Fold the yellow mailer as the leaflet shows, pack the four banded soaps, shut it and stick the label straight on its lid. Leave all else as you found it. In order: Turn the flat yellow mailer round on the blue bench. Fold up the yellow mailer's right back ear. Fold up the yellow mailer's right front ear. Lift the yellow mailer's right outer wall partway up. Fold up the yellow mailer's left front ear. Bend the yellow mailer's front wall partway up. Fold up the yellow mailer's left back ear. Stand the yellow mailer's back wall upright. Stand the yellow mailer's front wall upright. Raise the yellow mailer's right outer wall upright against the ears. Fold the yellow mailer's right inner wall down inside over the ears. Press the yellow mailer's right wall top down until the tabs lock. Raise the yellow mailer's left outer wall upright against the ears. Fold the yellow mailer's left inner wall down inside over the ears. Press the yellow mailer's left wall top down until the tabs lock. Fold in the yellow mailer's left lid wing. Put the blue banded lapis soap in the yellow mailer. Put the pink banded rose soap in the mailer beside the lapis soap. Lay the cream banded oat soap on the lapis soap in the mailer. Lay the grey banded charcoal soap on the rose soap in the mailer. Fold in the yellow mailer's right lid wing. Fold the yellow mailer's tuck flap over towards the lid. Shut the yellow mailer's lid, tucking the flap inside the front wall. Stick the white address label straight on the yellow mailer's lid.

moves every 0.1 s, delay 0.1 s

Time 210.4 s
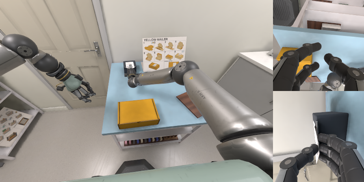C547 R491621430487514598502599486000t500492645i523506647m500508647r477505647e555559325 L437604338542590506487500599046t500519645i523496647m500456646r477496647e370548271 E494547

Rt500508496i500498498m500496498r500496498 Lt500495500m500505500
Rm500495498 Lt500495500m500505500
Ri500497499m500494498r500497499 Lt500495500m500505500
Rt500507497 Lt500495500m500505500
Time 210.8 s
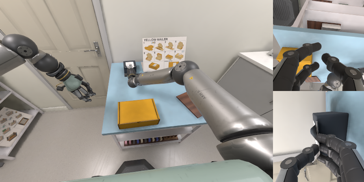C547 R491621430487514598502599486000t500493644i523505645m500508647r477502645e554559325 L437604338542590506487500599036t500515645i523496647m500461647r477496647e370548271 E494547

R502498499m500493497 Lt500495500m500505500
Lt500495500m500505500
Lt500495500m500505500
Lm500505500
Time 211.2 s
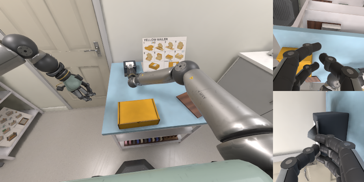C547 R491621430487514598502599486000t500494644i523503645m500508647r477500645e555558325 L437604338542590506487500599026t500510645i523496647m500466647r477496647e370548271 E494547

Lm500505500
Lm500505500
R502494497502500501500 Lm500505500
R502488494503500501500e506502501 Lm500505500
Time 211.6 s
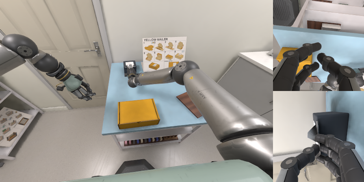C547 R491621430487514598502599486000t500494644i523503645m500508647r477500645e555558325 L437604338542590506487500599016t500506645i523496647m500472647r477496647e370548271 E494547

R503480486m500492497e517492501 Lm500505500
R505472477500500500500r500499500 Lm500505500
R504468471499500500500 Lm500505500
R502473467497500500500 Lm500505500
